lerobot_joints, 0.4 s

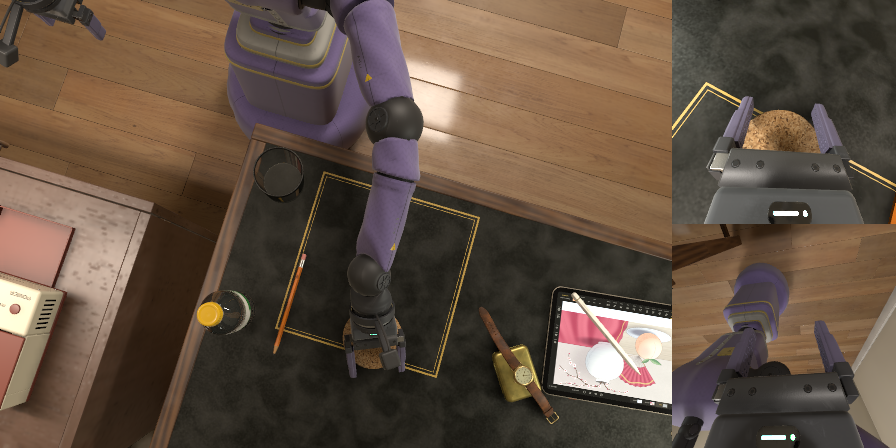R joints 16 128 35 114 -41 99 -139, 290 -213 171, 0 0 -100, 0 -100 0, 68. L joints -59 146 41 44 87 -26 -128, 648 368 18, 75 33 -57, 40 -92 0, 68. Torso joints 101. Camera 559 273 961, -12 -4 -99, -29 96 0
{"right_j1.pos": 16.2, "right_j2.pos": 128.1, "right_j3.pos": 34.8, "right_j4.pos": 114.5, "right_j5.pos": -41.0, "right_j6.pos": 98.6, "right_j7.pos": -139.2, "right_grip.pos": 100, "left_j1.pos": -59.0, "left_j2.pos": 146.0, "left_j3.pos": 40.6, "left_j4.pos": 43.6, "left_j5.pos": 86.8, "left_j6.pos": -26.2, "left_j7.pos": -127.5, "left_grip.pos": 100, "t1.pos": 101.4}

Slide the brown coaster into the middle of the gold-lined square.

{"right_j1.pos": 16.0, "right_j2.pos": 128.2, "right_j3.pos": 34.8, "right_j4.pos": 114.4, "right_j5.pos": -41.0, "right_j6.pos": 98.5, "right_j7.pos": -139.2, "right_grip.pos": 100, "left_j1.pos": -60.6, "left_j2.pos": 146.4, "left_j3.pos": 40.2, "left_j4.pos": 42.9, "left_j5.pos": 86.2, "left_j6.pos": -25.1, "left_j7.pos": -126.3, "left_grip.pos": 100, "t1.pos": 101.4}
